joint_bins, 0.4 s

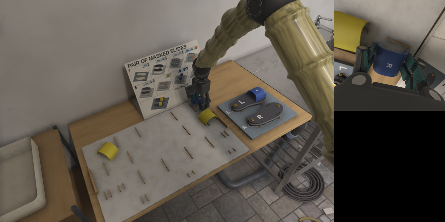R joints 137 27 -30 95 5 -35 -101, 632 -690 44, 0 0 -100, 84 -54 0, 70. Torso joints 650. Base. Camera 392 133 853, 33 -62 -71, -91 -41 -7

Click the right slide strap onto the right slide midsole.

150 125 115 139 123 121 125 139 128 128 128 128
